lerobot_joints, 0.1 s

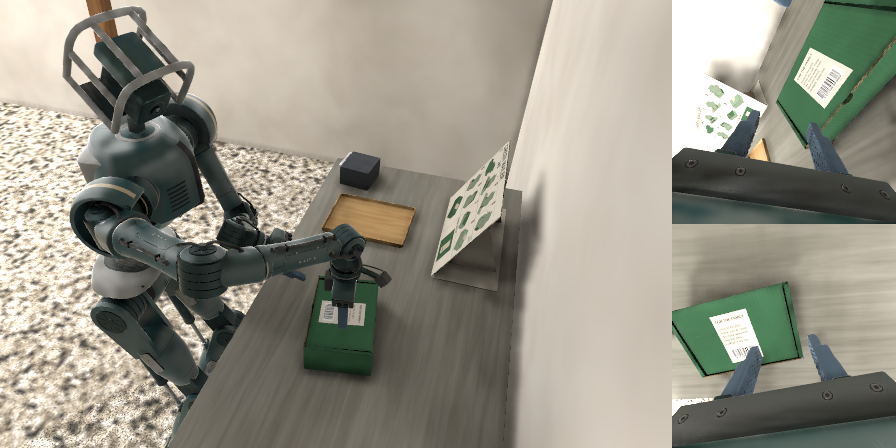R joints 103 35 -110 78 103 -80 40, 550 -216 194, 1 1 -100, 1 -100 -1, 60. L joints 29 -10 -65 105 -37 -105 -23, 439 -66 183, 85 14 -51, -47 -21 -86, 60. Torso joints 421. Base. Camera 623 -1091 1136, -9 78 -62, 99 13 2
{"right_j1.pos": 102.9, "right_j2.pos": 35.2, "right_j3.pos": -110.1, "right_j4.pos": 78.1, "right_j5.pos": 103.1, "right_j6.pos": -79.7, "right_j7.pos": 39.6, "right_grip.pos": 54, "left_j1.pos": 28.8, "left_j2.pos": -10.2, "left_j3.pos": -64.8, "left_j4.pos": 105.1, "left_j5.pos": -36.8, "left_j6.pos": -105.1, "left_j7.pos": -23.3, "left_grip.pos": 55, "t1.pos": 421.4, "forward.pos": 0.0, "left.pos": 0.0, "turn_left.pos": 0.0}

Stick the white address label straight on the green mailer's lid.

{"done": true}
